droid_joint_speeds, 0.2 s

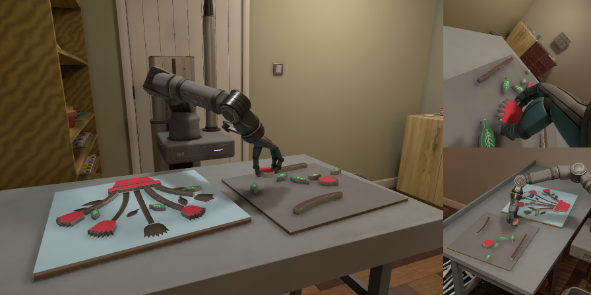R joints 35 71 70 77 -31 60 -73, 527 140 68, 0 -1 -100, -9 100 -1, 41, tips 12 12 105, 18 67 106, 3 66 105. Torso joints 523. Base. Camera 1211 -233 329, -92 32 -24, 33 94 -2

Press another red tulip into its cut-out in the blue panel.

[0.34, -0.27, -0.08, 0.47, 0.04, -0.56, 0.55, 0.54, 0.000, 0.000, 0.000, 0.000, 0.000, 0.000, 0.000, 0.000, 0.000, 0.000, 0.000, 0.000, 0.00]
